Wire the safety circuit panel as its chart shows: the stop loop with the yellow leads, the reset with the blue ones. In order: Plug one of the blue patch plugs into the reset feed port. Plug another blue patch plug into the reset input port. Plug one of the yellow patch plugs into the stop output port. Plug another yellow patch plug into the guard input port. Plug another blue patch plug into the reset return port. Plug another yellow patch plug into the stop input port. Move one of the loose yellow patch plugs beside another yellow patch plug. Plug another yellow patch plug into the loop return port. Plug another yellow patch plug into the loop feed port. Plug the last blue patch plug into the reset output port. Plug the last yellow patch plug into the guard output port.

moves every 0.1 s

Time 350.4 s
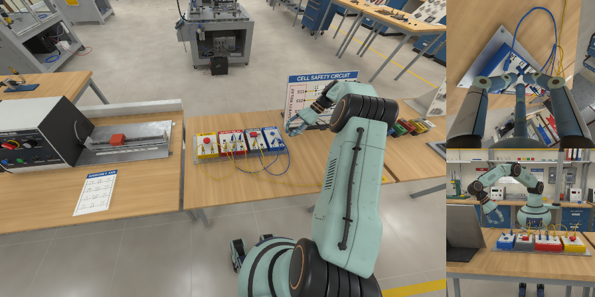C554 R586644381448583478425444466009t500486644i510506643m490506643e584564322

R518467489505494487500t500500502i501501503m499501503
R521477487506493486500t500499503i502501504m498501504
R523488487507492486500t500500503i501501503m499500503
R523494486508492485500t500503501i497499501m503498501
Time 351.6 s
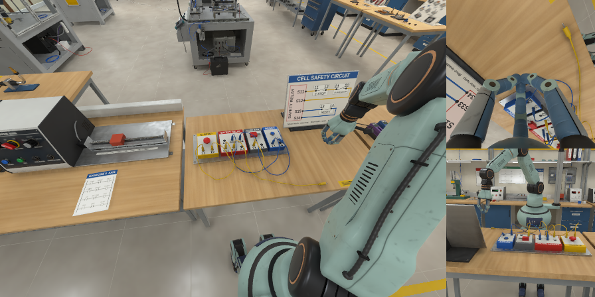C554 R624636361510599506412512455000t500493647i507504647m494504648e577527297

R533504482506513488500
R533505482505512487500
R533505481504512486500
R530508482503513486500
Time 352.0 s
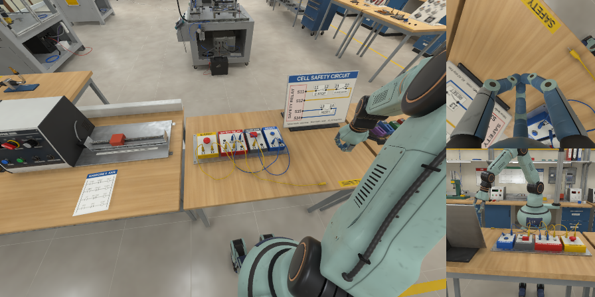C554 R639638353530595509409532473000t500493647i507504647m494504648e578525293

R527512484503512486500
R523519487503511485500t500505497m506497496
R518525490503510484500
R510533494502508484500
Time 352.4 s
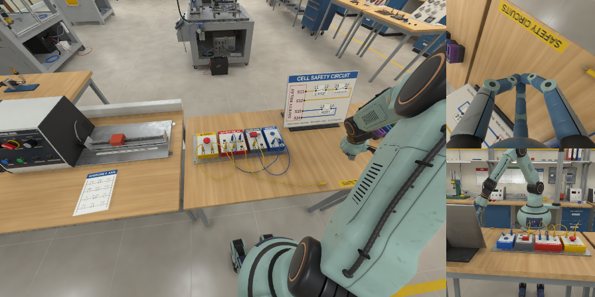C554 R648647347551586507415552489000t500493647i507504647m494504647e580528296

R505539497501507484500t500504498
R503539499501506484500
R502537500502505484500m506497497
R501530501502503487500
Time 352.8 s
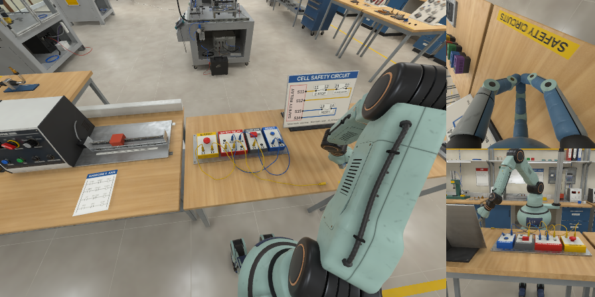C554 R650663346569572503428569496000t500493647i507504647m494504647e582540308

R501524500501502490500
R501514500500502494500
R500505500500501497500
hold
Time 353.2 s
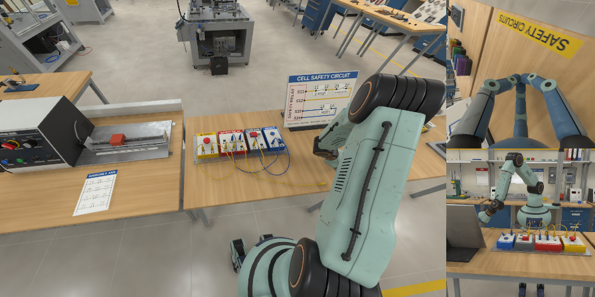C554 R650668346574567503433574498000t500493647i507504647m494504647e582547313

hold
R497490500
R494478500500501500500
R494466501500504500500
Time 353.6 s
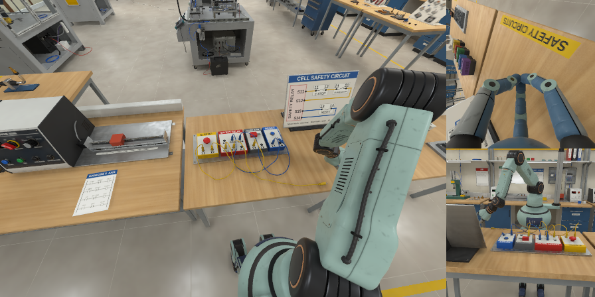C554 R649661346575567502433575499000t500493647i507504647m494504647e580544312

R496458502500507500500
R498451504500510500500
R499449503500513500500
R497458502500516500500
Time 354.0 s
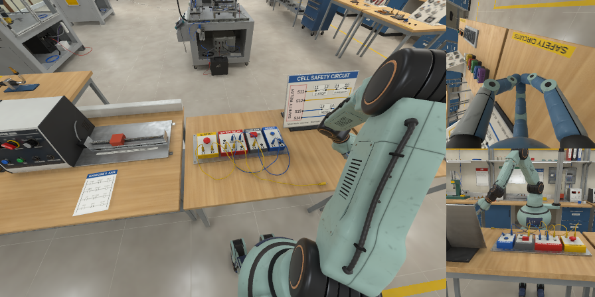C554 R648641347574567490434575510000t500493647i507504647m494504647e575533305

R495471500499518500500t500503498i495496497m506498497
R493485499499519500500t500501498i497498497m503499497
R492494497500519500500t500497499i501500499m499502499
R493499496500519500500t500495500i503502500m496504500
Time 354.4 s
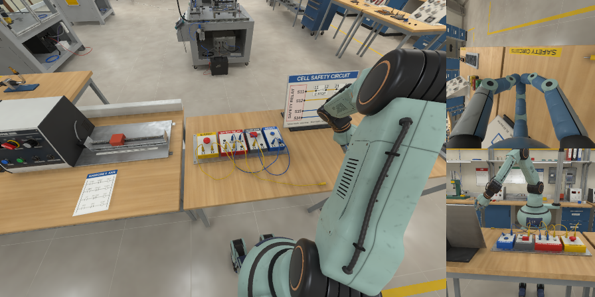C554 R644635345568567470439574528002t500491646i508504646m493505647e573534305

R493500496500520500500t500494500i504502500m495504500
R493501497500520500500t500496500
R493501496499519500500i503502500m497501500
R493501496499519500500
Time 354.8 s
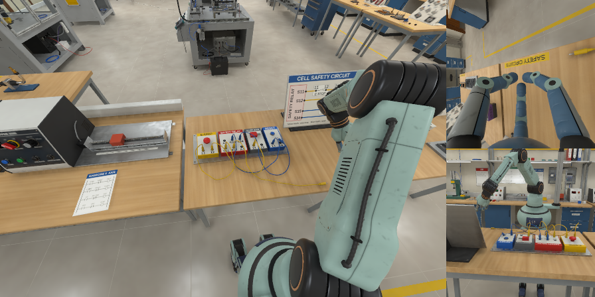C554 R641635343557567451449575543011t500486646i511506646m489508647e575540310

R493500496500519500500t500499500i502501500m498500500
R493500495500519500500
R493500495500520501500t500498500i501501500
R493500496500519501500t500499500
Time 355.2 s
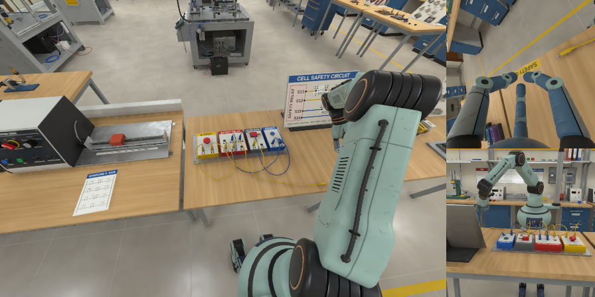C554 R637635341540567437464574557014t500485646i513507646m487508647e579546314

R493500495500519500500t500499500i502501500m498500500
R493501495500519500500
R493501495500520500500t500498500i502501500m498501500
R494501495500519500500
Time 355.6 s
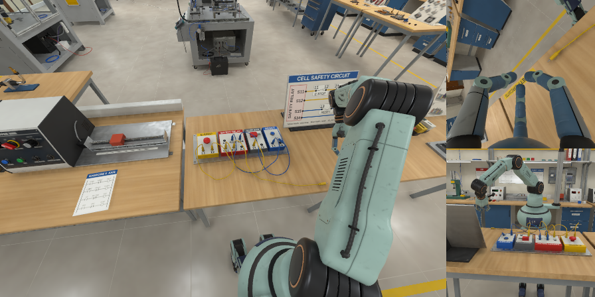C554 R633635339521567429482574564017t500483646i515508646m485508647e583551316

R493500496500519500500t500498500i502501500m498501500
R493500496500519501500
R493500497500520501500t500498500i502501500m498501500
R492500498499520500500i501501500
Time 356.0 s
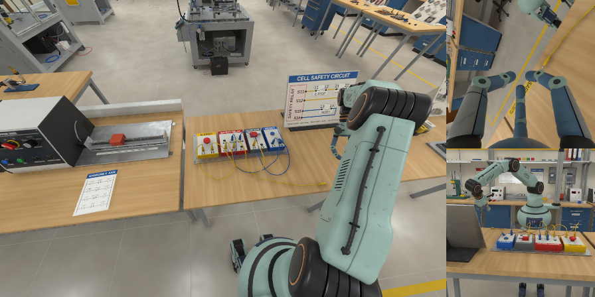C554 R629635337499567426501574567021t500481646i516509646m484509647e588556316

R492500499499519500500t500498500i502501500m498501500
R491500500500519500500
R491500501500519500500t500498500i502501500m498501500
R491500501500519501500
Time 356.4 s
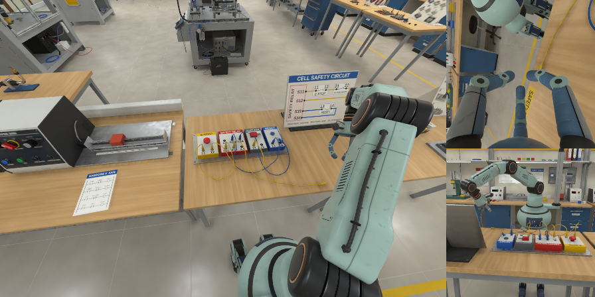C554 R625635338479566428519575564026t500479646i518510646m482510647e593560316

R491500502500520501500t500498500i502501500m498501500
R490499503500520501500
R489500504500519500500t500498500i502502500m498501500
R489500505500519500500
